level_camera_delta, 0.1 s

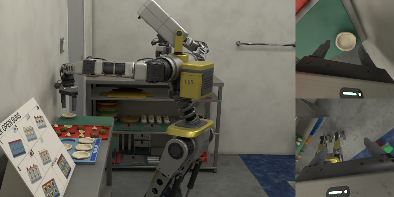R 98 294 2269, 0 100 0, 52 0 85, 110. L -415 501 2034, 1 100 0, -73 1 69, 85. Camera 1429, 1 21 98, 100 -3 0

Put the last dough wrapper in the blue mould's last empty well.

R500500500 L498500502500500501500
